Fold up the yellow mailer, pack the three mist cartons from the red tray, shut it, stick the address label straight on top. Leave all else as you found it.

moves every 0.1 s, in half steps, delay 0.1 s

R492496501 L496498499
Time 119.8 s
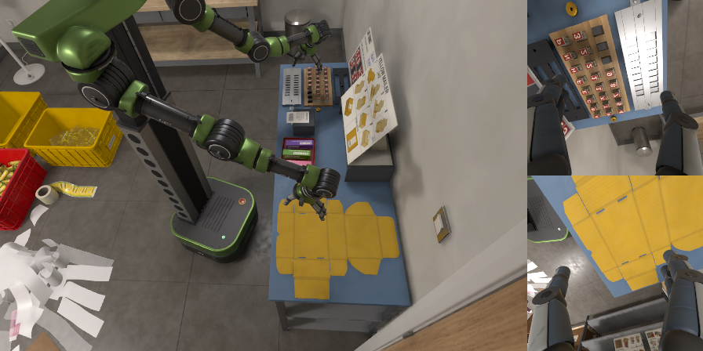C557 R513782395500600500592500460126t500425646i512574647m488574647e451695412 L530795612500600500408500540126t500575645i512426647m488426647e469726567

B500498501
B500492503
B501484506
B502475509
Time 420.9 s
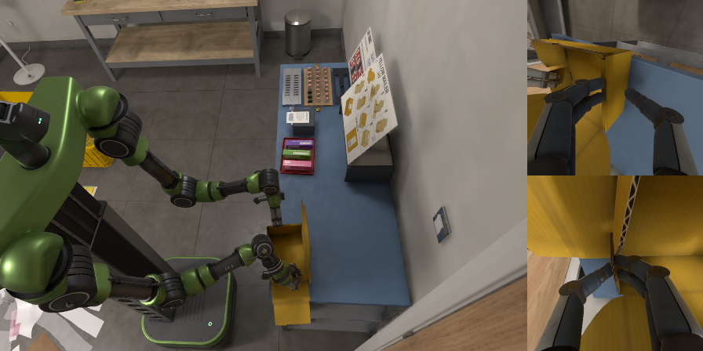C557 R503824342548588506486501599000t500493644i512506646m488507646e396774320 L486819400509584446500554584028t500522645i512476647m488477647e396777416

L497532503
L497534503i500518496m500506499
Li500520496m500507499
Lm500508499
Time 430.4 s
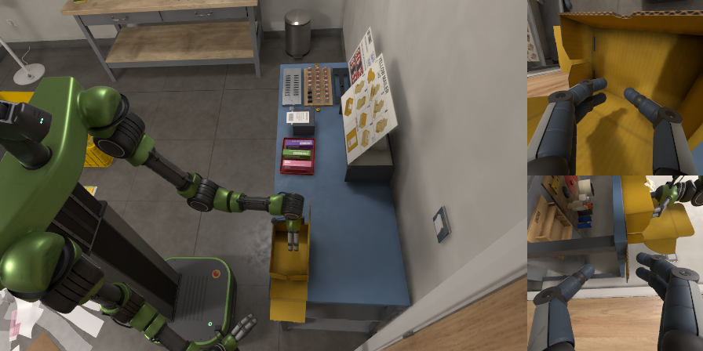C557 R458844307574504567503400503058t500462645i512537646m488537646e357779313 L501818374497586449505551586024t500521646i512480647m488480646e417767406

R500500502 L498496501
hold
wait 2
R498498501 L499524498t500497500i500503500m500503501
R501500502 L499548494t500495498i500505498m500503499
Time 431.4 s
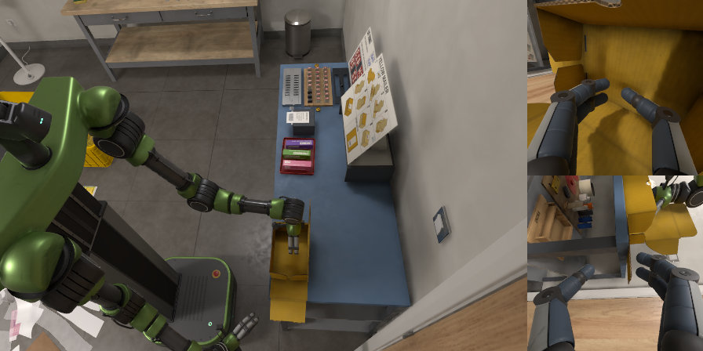C557 R460846309574504567503400503058t500462645i512537646m488537646e358779312 L501827373497586449505551586016t500517645i512484646m488483646e418767406

R541532528 L498526500t500504501i500497501m500498501
R541526526 L498520501t500506503m500496502
R544518521 L498518501
R548506514 L498520501
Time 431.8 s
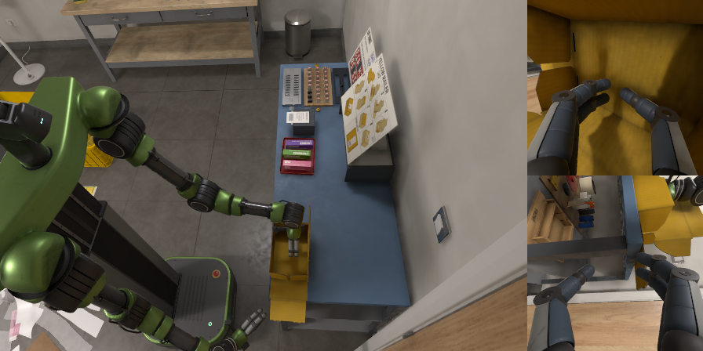C557 R467851314574504567503400502058t500462645i512537646m488537646e364780307 L501832372497586449505551586013t500515644i512485646m488485646e418767405

R547490509 Lt500506502
R538476505 L497516497t500508503
R526452502498496501500 Lt500511504
R514434501495494505500 Lt500513505
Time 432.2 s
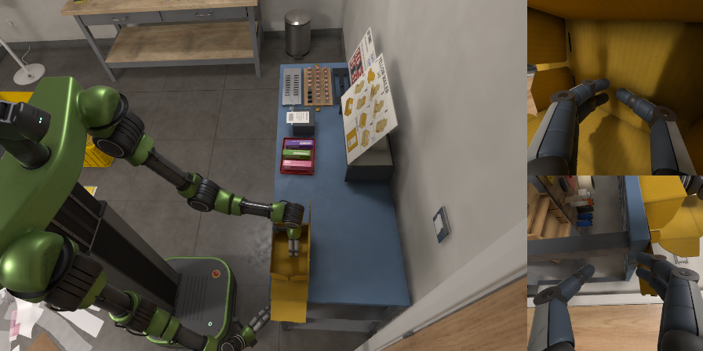C557 R474851316574504567503400503058t500462645i512537646m488537646e370780305 L501833373497586449505551586009t500510642i512484646m488484646e418767406

R507420506492488506500 Lt500515505
R505416512492484508500 Lt500517506
R508416520492480508500 Lt500519506
R512420528492478506500 Lt500520506
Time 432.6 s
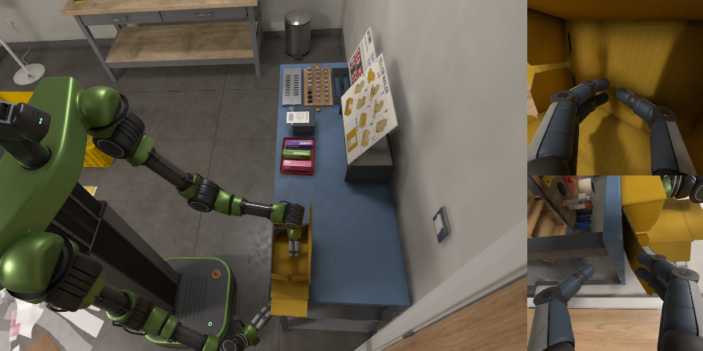C557 R476839316570509571506400506058t500462645i512537646m488536646e366780306 L501833372498586449505551586009t500510642i512484646m488484646e418767405

R520428536497476503500 Lt500521506
R528436546502476499500 Lt500523507
R539448552512480493500i500503500 Lt500524507
R544460556517486488500i500504501 Lt500525507
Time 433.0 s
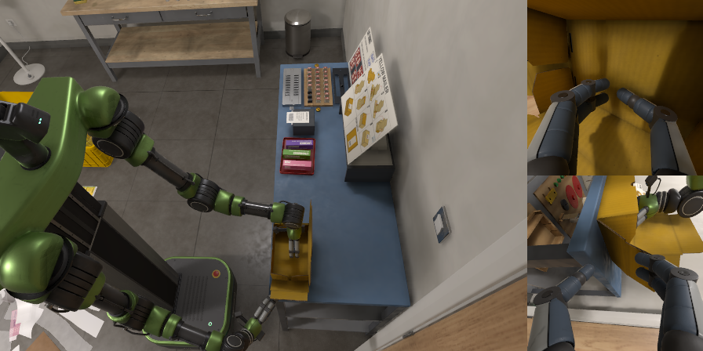C557 R479827322560512579508401510057t500462645i512535646m488537646e368780306 L501833372498586449505551586010t500511643i512484646m488484646e419766405

R546468556522490487500 Lt500526506
R544472556523494489500i500504501 Lt500526506
R536474556520496492500 Lt500527506
R526474554515498497500 Lt500529506
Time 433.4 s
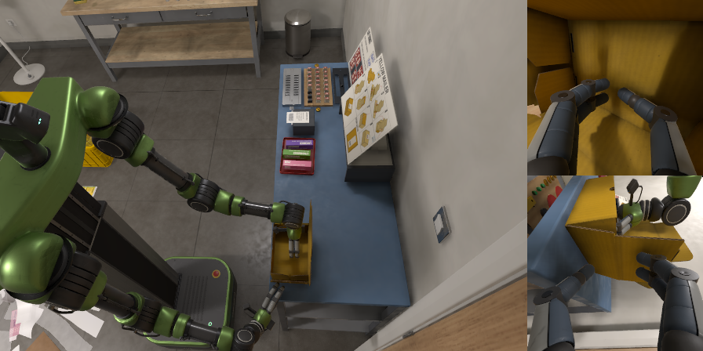C557 R486821331554499584500400499058t500462645i512538647m488537646e376780304 L501833372498586449505551586012t500512644i512484646m488484646e419766405

R518478547491500502500 Lt500530506
R509482539472500504500i500501500 Lt500531506
R504488526470500503500 Lt500531506
Ri500500499 Lt500532505
